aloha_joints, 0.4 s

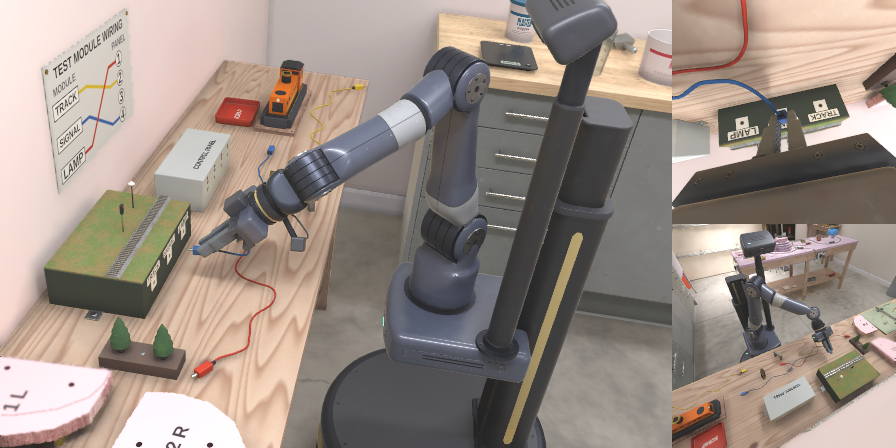R joints -47 19 84 -42 43 60, 504 330 73, 73 12 -67, -16 99 0, 12. Torso joints 283. Base. Camera 225 1281 771, 6 -84 -54, -99 -13 10
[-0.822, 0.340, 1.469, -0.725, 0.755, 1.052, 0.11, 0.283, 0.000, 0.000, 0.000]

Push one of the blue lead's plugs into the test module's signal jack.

[-0.836, 0.425, 1.417, -0.818, 0.848, 1.245, 0.00, 0.283, 0.000, 0.000, 0.000]
